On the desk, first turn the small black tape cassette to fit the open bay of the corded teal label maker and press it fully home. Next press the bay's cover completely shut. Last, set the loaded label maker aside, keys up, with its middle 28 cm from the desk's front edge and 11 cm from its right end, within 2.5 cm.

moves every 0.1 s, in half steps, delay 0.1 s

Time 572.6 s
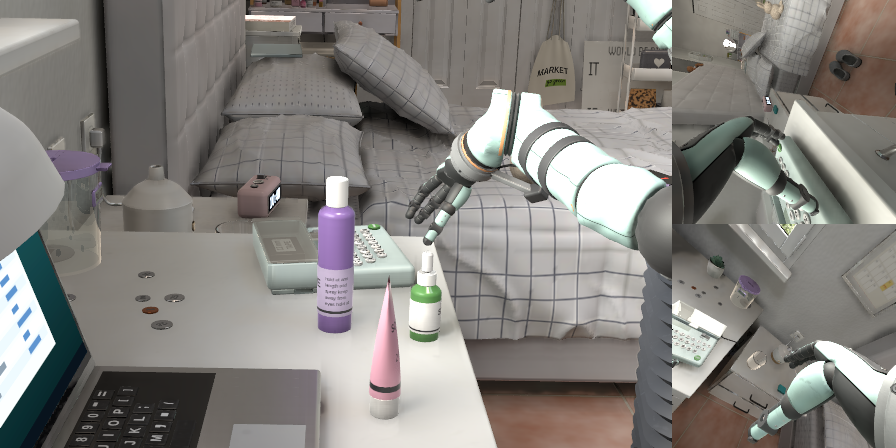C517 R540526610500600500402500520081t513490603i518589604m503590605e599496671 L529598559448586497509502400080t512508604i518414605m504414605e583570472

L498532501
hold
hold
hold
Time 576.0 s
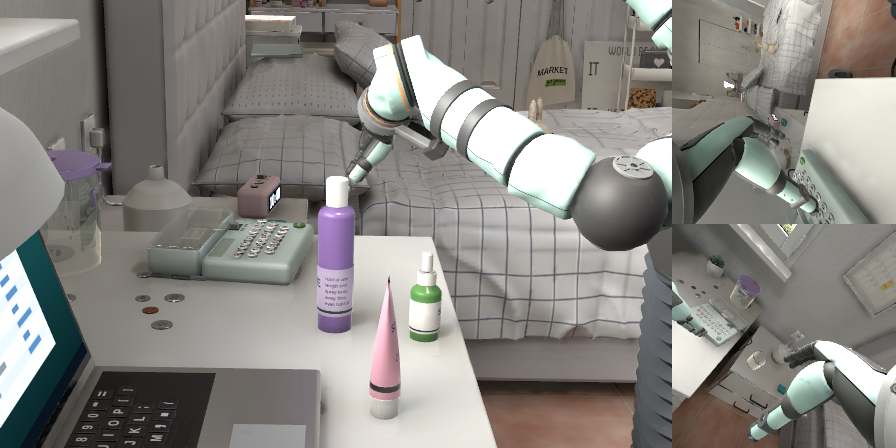C517 R540526610500600500402500520081t513490603i518589604m503590605e599496671 L505580558450586513479502402080t512508604i518414605m503414605e569564483

L502494501
hold
hold
L502496501
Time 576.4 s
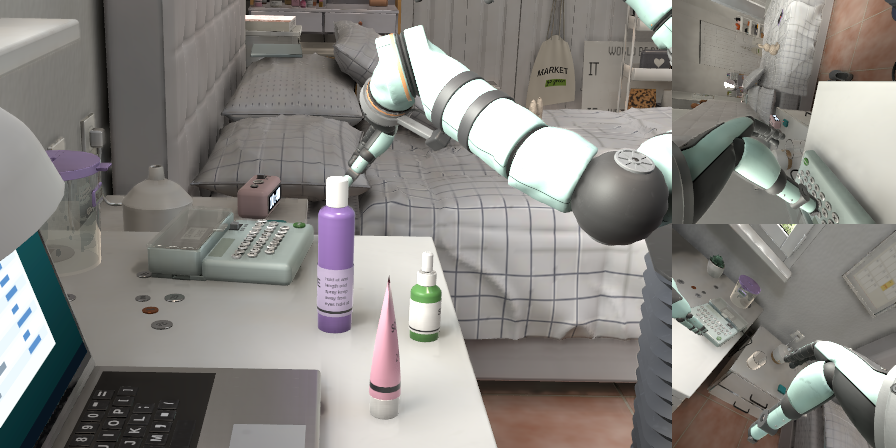C517 R540526610500600500402500520081t513490603i518589604m503590605e599496671 L505579558450586513479502402080t512508604i518414605m503414605e569563483

hold
hold
hold
hold
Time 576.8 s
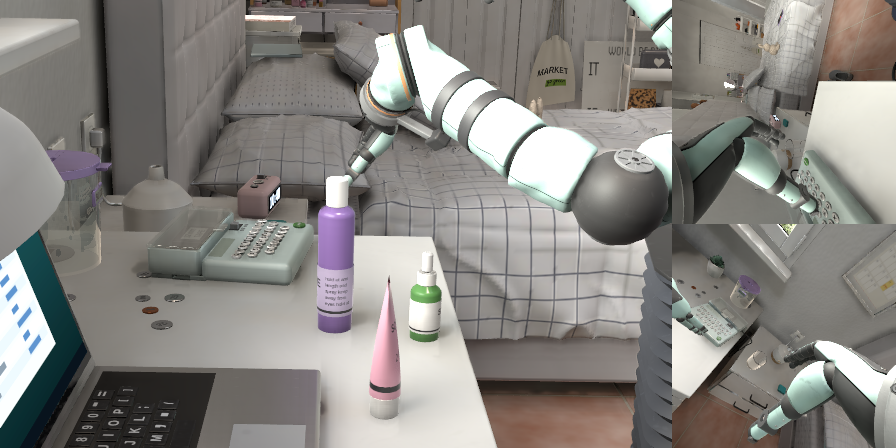C517 R540526610500600500402500520081t513490603i518589604m503590605e599496671 L505579558450586513479502402080t512508604i518414605m503414605e569563483

hold
hold
hold
hold
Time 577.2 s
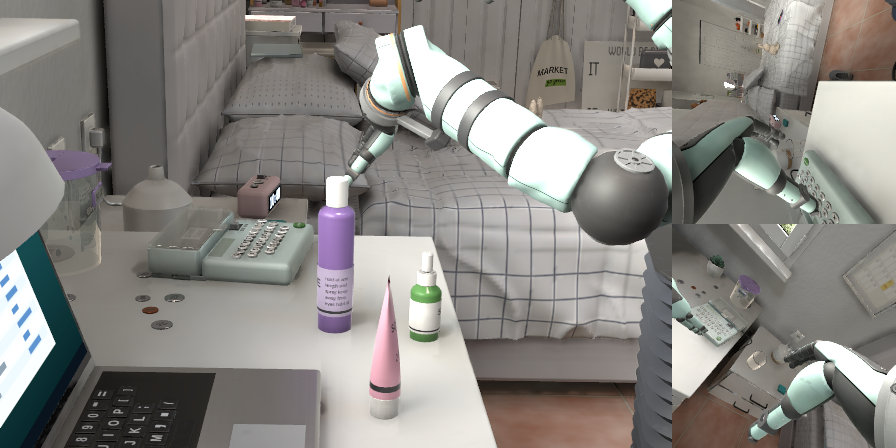C517 R540526610500600500402500520081t513490603i518589604m503590605e599496671 L505579558450586513479502402080t512508604i518414605m503414605e569563483

done
